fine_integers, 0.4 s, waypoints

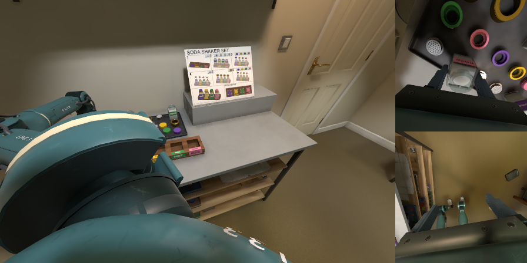R 516 -220 280, 0 0 -100, 0 -100 0, 110. L -13 749 62, 2 -1 -100, 100 8 2, 60. Base. Head 54 40. Camera 80 69 512, 45 62 -64, 81 -59 0
51608,-21965,27994,-31412,0,-7,11000,-1345,74893,6231,21237,22938,100,6021,0,0,0,9368,6969

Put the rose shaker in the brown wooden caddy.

51613,-21960,27998,-31413,0,-8,11000,-1327,74908,6442,21232,22928,-29,4571,0,3,-1,9344,6965
